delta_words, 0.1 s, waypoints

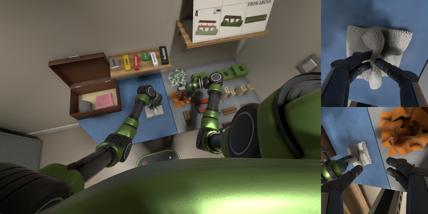R 141 777 443, -50 87 1, 87 50 -2, 46, tips 0 -32 145, 12 31 147, -12 31 147. L -48 894 406, -13 99 -2, 96 13 23, 4, tips 0 9 141, 12 -12 145, -12 -12 145. Base. Camera 939, 0 91 41, 100 0 0

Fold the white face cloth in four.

R left 1 open 1t500501500i500499500m500500500 L right 3 down 10 away 1 tipright 2 close 4t500482491i500518492m500518492 B500500500
